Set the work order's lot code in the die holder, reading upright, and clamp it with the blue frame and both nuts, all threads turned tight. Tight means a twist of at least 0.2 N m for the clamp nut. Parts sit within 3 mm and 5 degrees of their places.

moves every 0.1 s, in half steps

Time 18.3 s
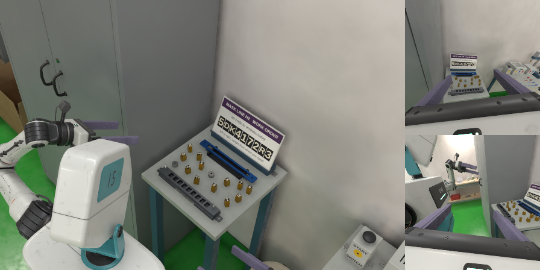C547 R522784398429519568570531564128e544832316 L454760489583537543555466423128e352793476

hold
B499500503
B497500511
B494500522
B491500533
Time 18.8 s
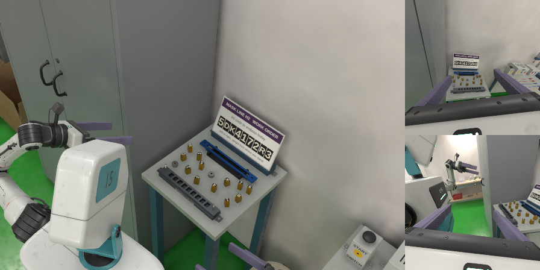C547 R520784400426519564567531568128e545832318 L448760488580537547558466426128e348793472

L496500499 B488499544
B486499553
R499500502 B484499560
B482499566
B481499571
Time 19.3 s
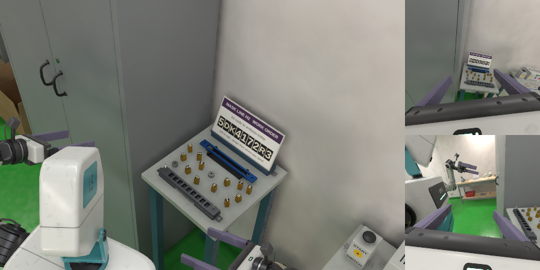C547 R508784409415519548552531579128e549831334 L420760480570537561572466439128e325793443

L498498499 B480499574
B480499576
R500500500500500500500 L500500500 B479498577
B480498575
R501500498 B481499572
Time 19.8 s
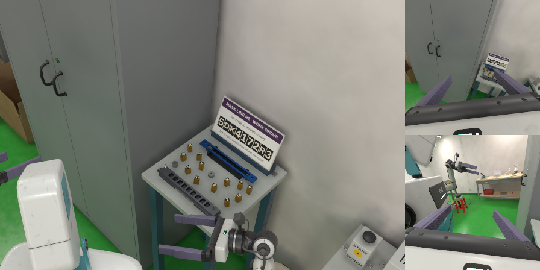C547 R487784417404519519524531592128e550831357 L381760457547537580587466465128e304793397

B482499567
R500500500 B484499561
B486499553
B488500544
L501500503 B491500534
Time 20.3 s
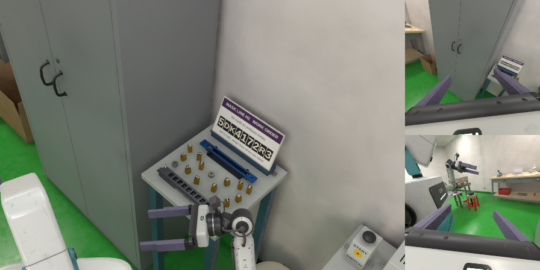C547 R472784418402519498504531595128e546831374 L360760436529537588593466483128e297793358

B494500524
R502500501 B496500513
L503502503 B501500503
R503500499 B510500493
R501502503 B521499485
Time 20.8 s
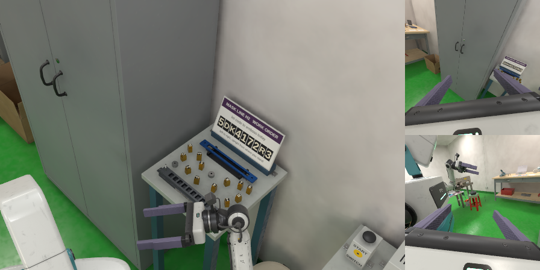C547 R470783419402519496502531595128e544831379 L358760434527536589593466486128e296793352

B532499477
B543499470
B551499465
R501500503 B557498461
L501500503 B561497457
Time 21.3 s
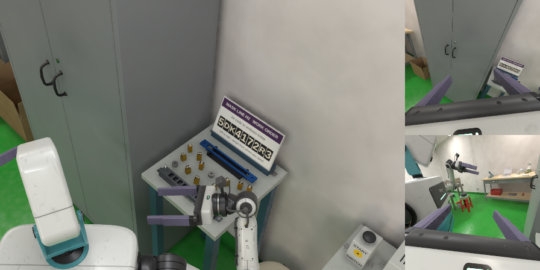C547 R478783442402519510515531594128e546832389 L369760472539537585590466474128e296793393

B564497455
B564498455
B561498457
B557498460
B551498464
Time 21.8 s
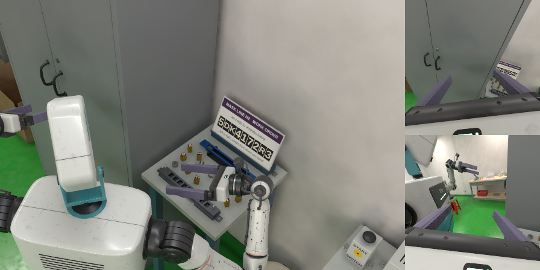C547 R492784467405519525530531590128e550831404 L389760515552537577585466459128e305792450

B543498469
B533499476
B523500484
L498498495 B511500492
R498500499
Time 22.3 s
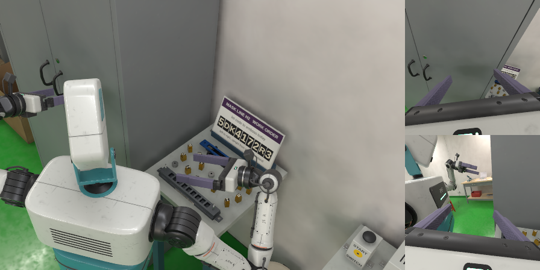C547 R499784477407519532536531588128e553831411 L400760531557537573582466453128e312792476

hold
hold
hold
R500500500
hold
hold
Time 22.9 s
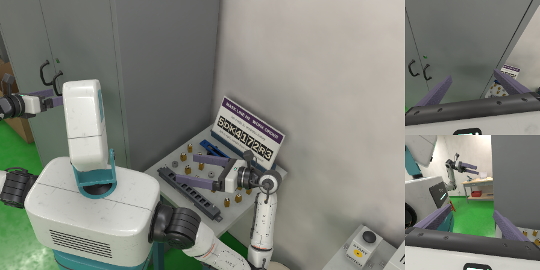C547 R499784476407519532536531588128e553831411 L399760530557537573582466453128e312793476

R499502502498500499500
R497510507490502498500
R494520517480504497500
R489540534461510496500
R484558552443516493500
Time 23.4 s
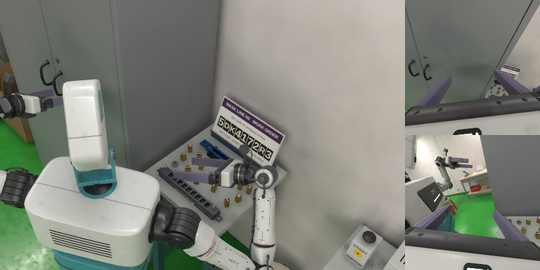C547 R497790482409528531541550576128e557828410 L399760530557537573582466453128e312793476

R485570563429524490500
R487578568421530487460
R493580568422538485460e550412538
R500576566423544483460e527444564
R505572566427550485500e505474581
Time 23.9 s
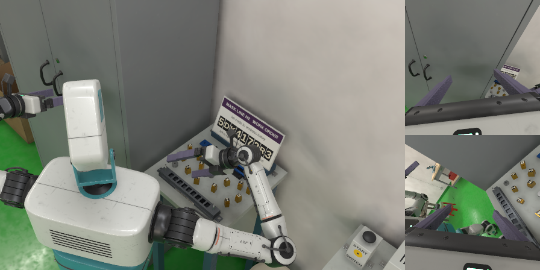C547 R495809498422557526562577517127e570807418 L399760530557537573582466454128e312793476

R509568566429552484500e493488590
R512564563434556481460e485494590
R515560561438562478460e476498591
R520554559442566478465e473492586
R525548559447568477500e471488581
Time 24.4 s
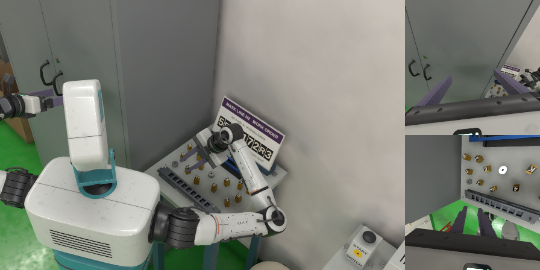C547 R500828516449584517555547431032e566805443 L399760530557537573582466454128e312792476

R527542558452570475500
R528538556457574473500
R530532555463576473500
R533526553468578473500e467460562
R534520552473576470500e471442558
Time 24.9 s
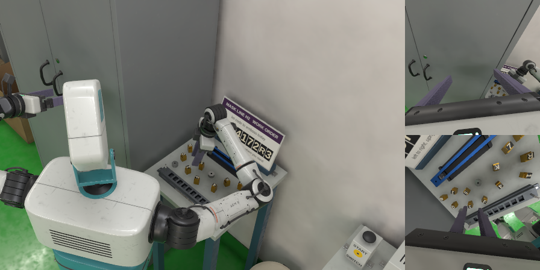C547 R509837532481598506498506400032e556799463 L399760530557537573582466454128e312792476

R535512548479572471500e465444557
R528508539486560475500e466464545
R520508527493544480500
R511516515498524489500
R506524507500510496500
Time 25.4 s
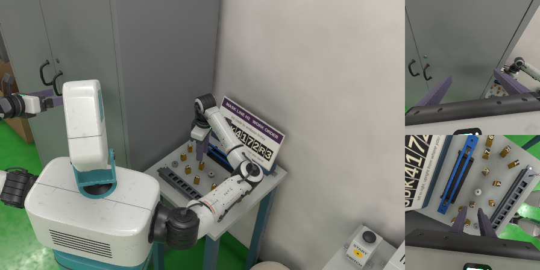C547 R515841539500600500457500410032e548790474 L399760530557537573582466453128e312792476

R501532503
R499534502
R500526500
R501514498
hold
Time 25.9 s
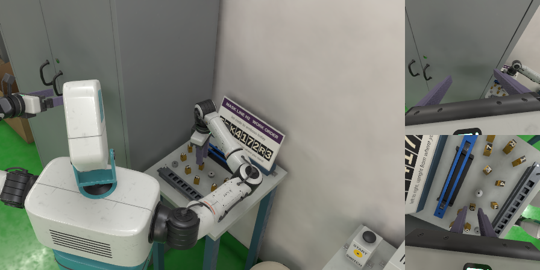C547 R515848539500600500457500410032e548794474 L399760530557537573582466453128e312793476

hold
hold
R500508500
R500516500
R503528499500498500500
R503534499
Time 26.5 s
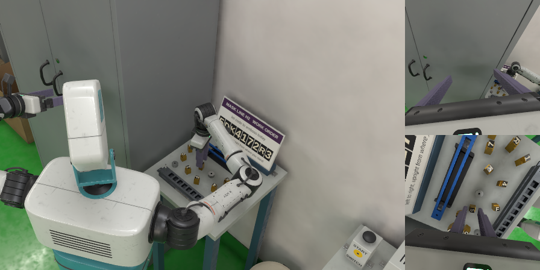C547 R515852539500600500458500409032e548795473 L399760530557537573582466453128e312793476

R503530499
R502520501500498500500
R500510500
hold
hold
R500500500500500500468
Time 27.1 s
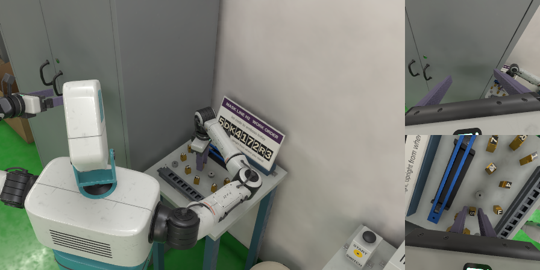C547 R515856539500600500458500409032e548797472 L399760530557537573582466453128e312793476

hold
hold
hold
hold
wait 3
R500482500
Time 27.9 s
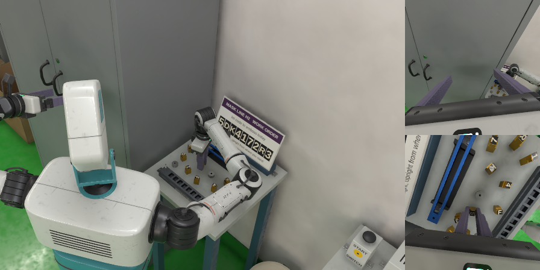C547 R515856539500600500458500409019e548797472 L399760530557537573582466453128e312793476

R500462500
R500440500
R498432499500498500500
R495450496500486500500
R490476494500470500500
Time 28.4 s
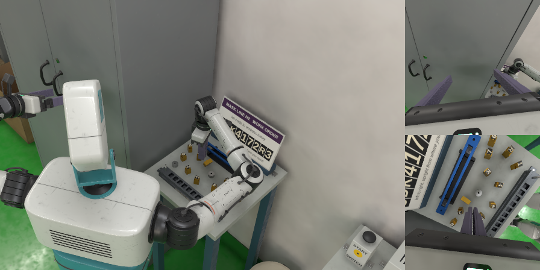C547 R515842539500600500463500407000e549791474 L399760530557537573582466453128e312793476

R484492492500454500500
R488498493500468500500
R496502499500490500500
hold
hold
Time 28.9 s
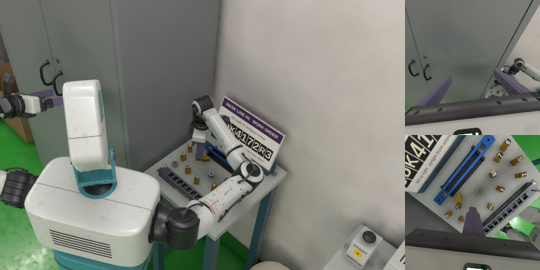C547 R513841538500600500484500401000e549791474 L399760530557537573582466453128e312793476

hold
R503504510500498500529
R509508521500496500500
R517514539500492500500
R521520551500490500500
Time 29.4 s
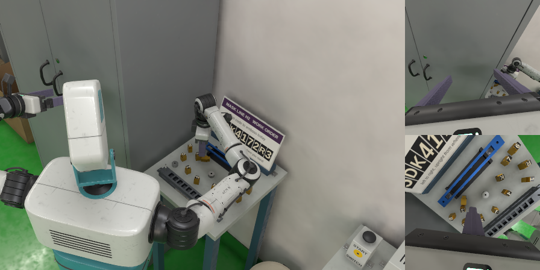C547 R515844544500600500488500401005e546790476 L399760530557537573582466453128e312793476

R518520548500490500500
R515518538501492498500
R510518523
R503518510503498499500
R499520502
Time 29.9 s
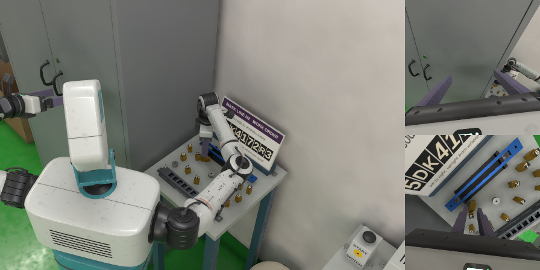C547 R518849551500600500493500400029e541790480 L399760530557537573582466453128e312792476

R502522501
R500516500
R500510500
hold
hold
